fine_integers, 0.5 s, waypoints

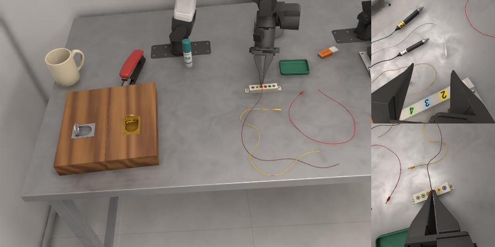R 265 -64 36, 65 -12 -75, -19 -98 0, 3. L 325 314 112, 55 -11 -83, -60 -74 -30, 75. Camera 1029 -227 784, -64 -6 -77, 2 100 -9
26477,-6417,3592,28701,-2706,10813,340,32512,31414,11248,-26945,10847,-8707,7500

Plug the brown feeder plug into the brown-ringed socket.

26510,-6419,2994,28755,-2745,10652,0,32513,31416,11250,-26945,10846,-8707,7500
